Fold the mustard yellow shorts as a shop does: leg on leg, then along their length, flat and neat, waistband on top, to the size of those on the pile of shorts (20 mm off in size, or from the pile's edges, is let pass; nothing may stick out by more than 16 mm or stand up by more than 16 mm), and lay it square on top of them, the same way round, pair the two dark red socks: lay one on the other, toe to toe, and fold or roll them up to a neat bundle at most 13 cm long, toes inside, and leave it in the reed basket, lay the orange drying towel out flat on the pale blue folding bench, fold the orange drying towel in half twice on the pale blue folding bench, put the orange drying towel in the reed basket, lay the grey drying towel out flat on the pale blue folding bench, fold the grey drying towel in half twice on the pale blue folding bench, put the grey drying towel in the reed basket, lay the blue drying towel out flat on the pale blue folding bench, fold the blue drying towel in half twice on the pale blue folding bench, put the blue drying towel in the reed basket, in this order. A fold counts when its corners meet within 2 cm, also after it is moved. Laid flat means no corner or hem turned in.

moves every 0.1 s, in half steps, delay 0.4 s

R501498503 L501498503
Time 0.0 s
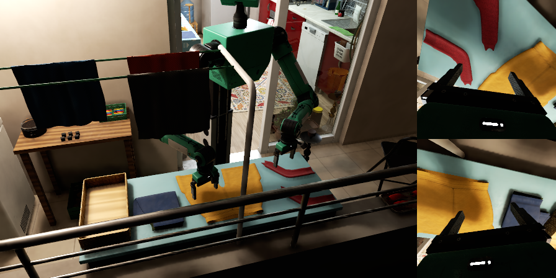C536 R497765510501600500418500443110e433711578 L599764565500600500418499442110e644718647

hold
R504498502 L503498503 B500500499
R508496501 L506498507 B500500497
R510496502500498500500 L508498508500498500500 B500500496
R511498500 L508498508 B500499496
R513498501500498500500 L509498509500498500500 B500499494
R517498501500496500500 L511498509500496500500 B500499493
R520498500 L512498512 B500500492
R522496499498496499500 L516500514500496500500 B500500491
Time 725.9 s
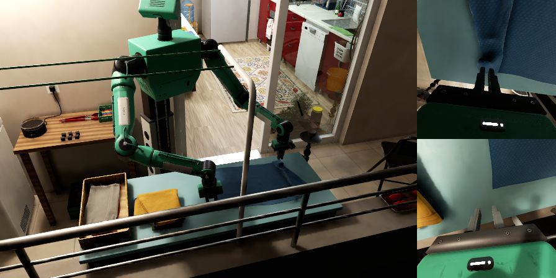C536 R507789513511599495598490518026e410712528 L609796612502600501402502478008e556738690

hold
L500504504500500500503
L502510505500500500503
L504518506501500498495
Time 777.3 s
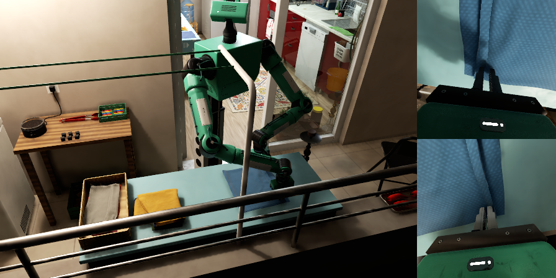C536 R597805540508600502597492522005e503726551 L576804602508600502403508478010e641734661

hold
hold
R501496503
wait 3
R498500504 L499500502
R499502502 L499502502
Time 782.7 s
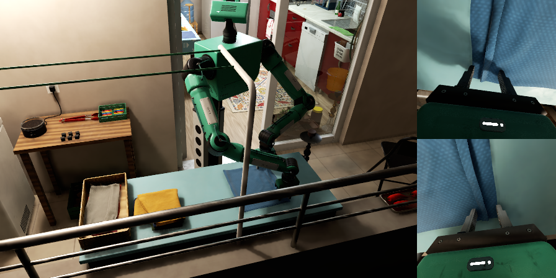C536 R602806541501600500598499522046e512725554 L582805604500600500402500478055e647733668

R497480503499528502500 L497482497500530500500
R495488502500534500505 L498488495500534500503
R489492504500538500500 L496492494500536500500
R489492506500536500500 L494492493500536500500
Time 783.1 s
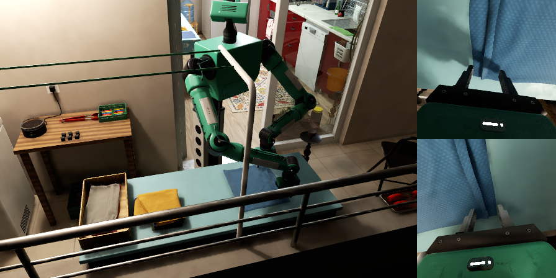C536 R602802541501600501599499516051e511724553 L582802603501600500401501484061e648731667

R490492507500536500500 L494492493500538500500e503478473
R489494506500536500505 L492494492500536500500
R488494508498536499500 L494494489500536500500
R486494507498536499500 L493496490502536501504
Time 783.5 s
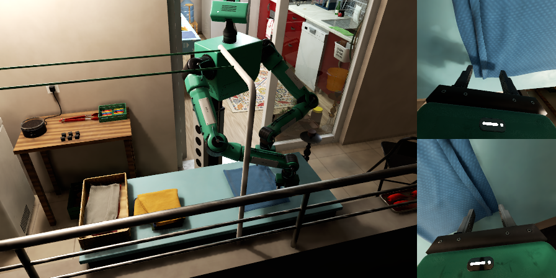C536 R601800542500600500599500489056e510725553 L582800602501600500401501511064e649728664

R486494507500536500500 L495496491500536500500
R488496508502538501504 L495496491500536500500
R490498509500538500500 L495496491500538500500
R490500507499536502500 L494498493500536500500
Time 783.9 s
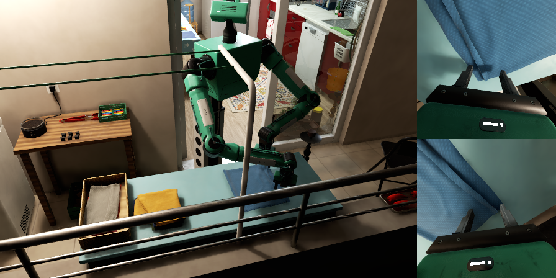C536 R598799543501600500593499462061e506727554 L581798600501600500408501538064e649724659

R489500506499536502500 L494500493500536500500
R490498509500536500504 L495502491500536500503
R490500509500536500500 L495502491500536500500e497482477
R488502508500536500500 L494502493500536500500
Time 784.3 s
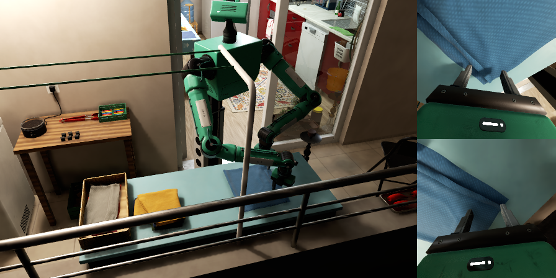C536 R596799544500600500576500435065e503730555 L579798597501600500424501565068e649720654

R488504508498536499500 L496502494500538500500
R488504508498536499504 L496504494500536500503
R490504509500536500500 L495504491500536500500
R490506509500534500500 L494506493502534501500
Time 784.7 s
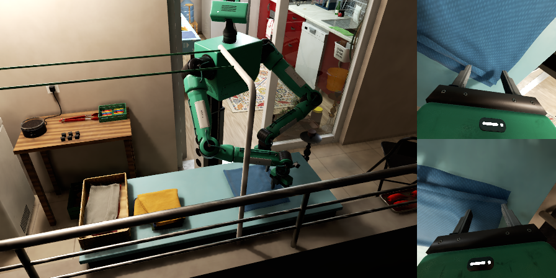C536 R594799545500600500558500418069e501732557 L579799595501600500442501582071e649717650

R492504508500526500500 L497504497500526500500
R496500505500516500500 L499502497500516500500
R498500504500508500500 L498500499500508500500
hold
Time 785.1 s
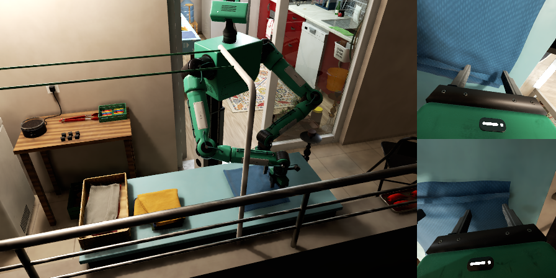C536 R591800547500600500533500406073e499736559 L578800593501600500468500595074e648715647

hold
hold
R497506501 L499506502
R496512500 L499514502
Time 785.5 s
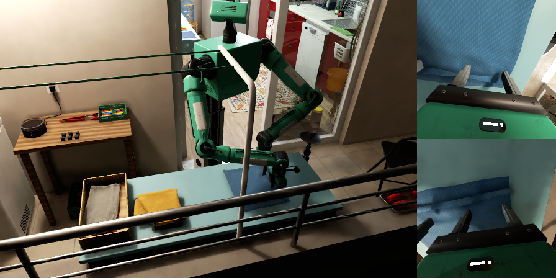C536 R591801547501600500522500402073e498737561 L577801593501600500478500598074e647714645

R495516502499500502500 L498518504
R495514502 L500516504499500502500
R497508501 L501508503
hold
hold
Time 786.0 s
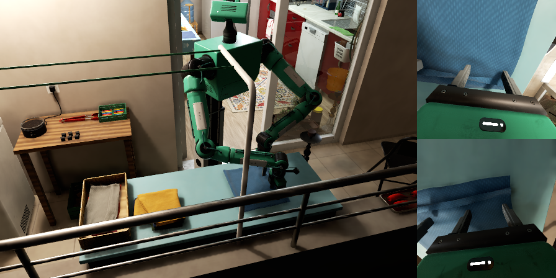C536 R590803547500600500522500402073e497738561 L577803593501600500478500598074e646715645

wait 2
L499500502
R499500502
hold
L499500502
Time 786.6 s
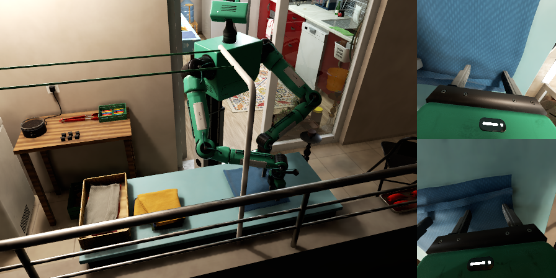C536 R590805547500600500522500402073e498738562 L577804593500600500478500598074e646716646

L499502502
hold
R499500502 L499500502
hold
hold
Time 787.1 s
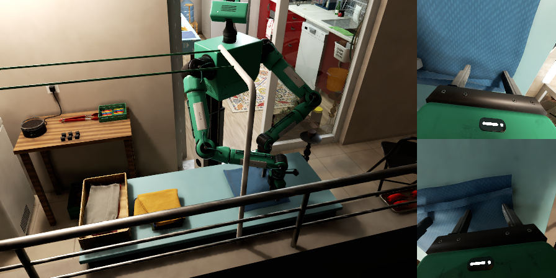C536 R590805547500600500522500402073e498738562 L577805593500600500478500598074e646716646

hold
hold
L499500502
R499500502
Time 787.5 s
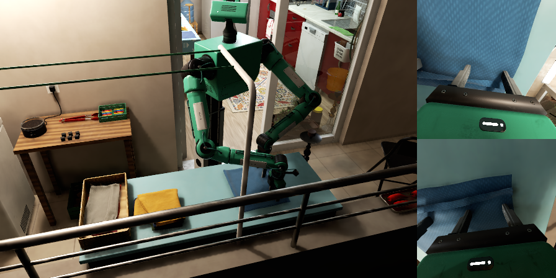C536 R590805547500600500522500402073e498738562 L577805593500600500478500598074e646716646

L499500502
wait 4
R501496503
R503494503 L501496503
hold
hold
hold
R503498503 L501498503
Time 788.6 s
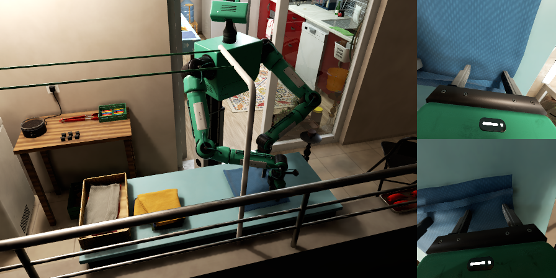C536 R590805547500600500522500402073e498738562 L577805593500600500478500598074e646716646

R507498503 L505498504
R509498504 L509498504
R511498505 L512498503
R511498505 L514498504
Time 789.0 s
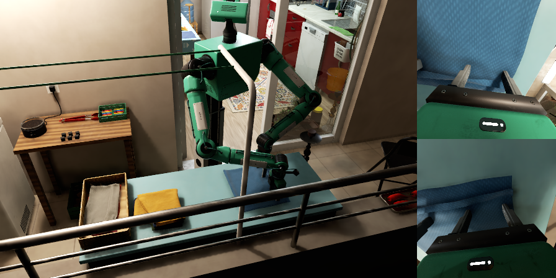C536 R590805547500600500522500402073e498738562 L577805593500600500478500598074e646716646

R512498503 L513498506
R511498505 L511498505
R513498506 L511498505
R511498505 L513498506
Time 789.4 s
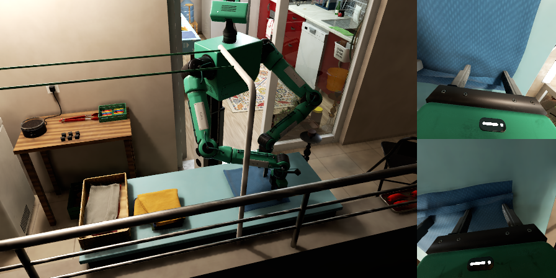C536 R593805548500600500522500402073e500738562 L580805593500600500478500598074e647716647

R512498503 L513498506
R511498505 L511498505
R513498506 L511498505
R512498503 L513498506
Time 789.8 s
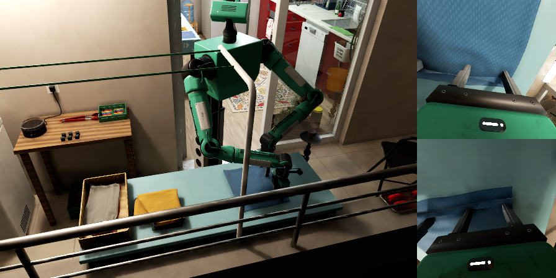C536 R596805549500600500522500402073e504738563 L583805594500600500478500598074e650715649

R512496503 L514498504
R511496505499500497500 L512500503
R511498505 L511500505
R511500505 L511498505
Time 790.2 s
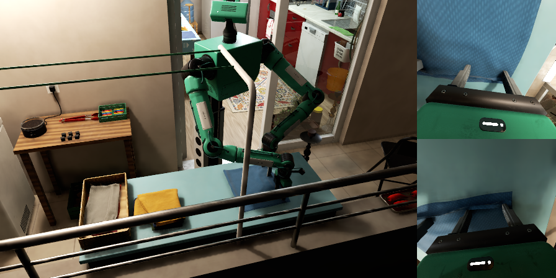C536 R598805549500600500522500402073e506738564 L585805595500600500478500598074e651714650

R514498504 L512498503
R514498504 L512498503
R511498505 L511498505
R507498503 L509498504
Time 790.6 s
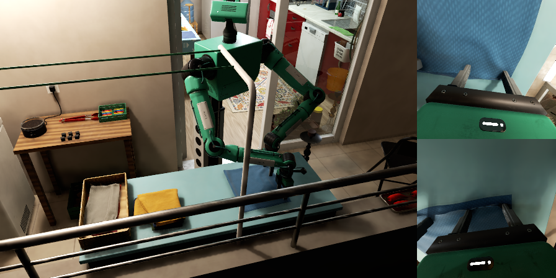C536 R601805550501600500522500402073e509737565 L588805595500600500478500598074e653713652

R504498502
R501498503 L501498503
hold
hold
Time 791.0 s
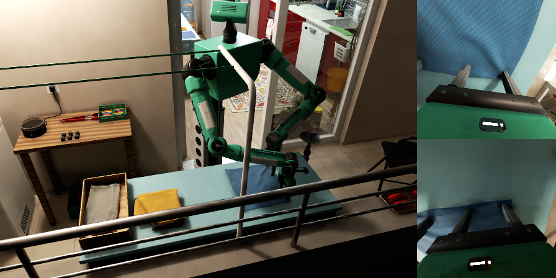C536 R604805550501600500522500402073e511737565 L591805596500600500478500598074e654713653

hold
R497494501 L499496502
R497492501 L499494502502500501503
R497488501 L501494503
R496486500501500503500 L503494503
R494488499 L505496504
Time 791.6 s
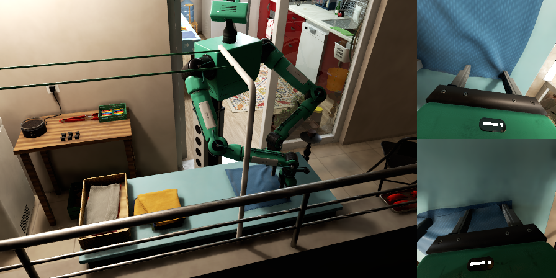C536 R604805551501600500522500402073e512737565 L591805596500600500478500598074e654713654

R491492500 L505498504
R487494501 L505498504
R485494500 L505498504501500498503
R485494500 L505498504
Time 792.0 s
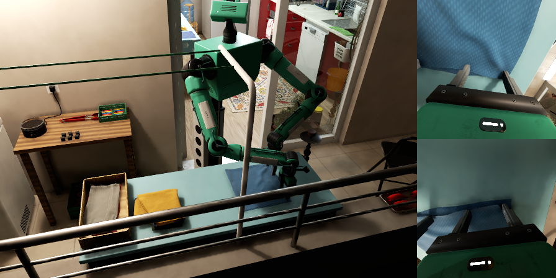C536 R604803550500600500522500402073e512736564 L592804596500600501478499598077e655712654

R487496501 L505498504500500500503
R487498501 L505498504
R487498499 L505500504
R486498498 L503500503
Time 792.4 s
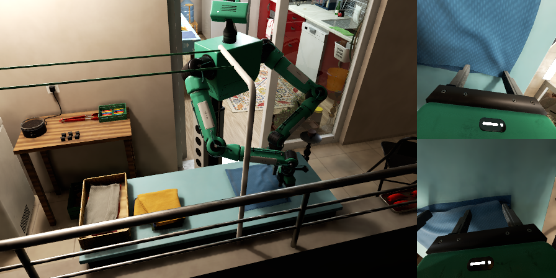C536 R601802550499600500522500402073e508737564 L593804597500600501478499598080e656712655

R485500500 L503500503
R485502500 L503502503
R489502500
R491502500
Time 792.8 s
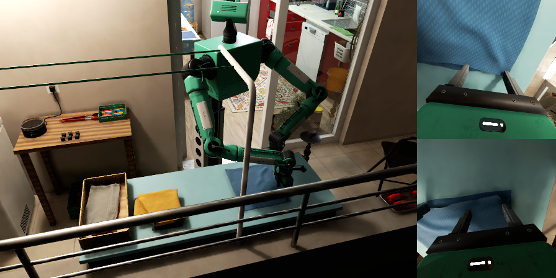C536 R599801550500600500522500402073e506737563 L595804598500600501478499598081e657711656

L499500502
hold
R497498501
L499498502
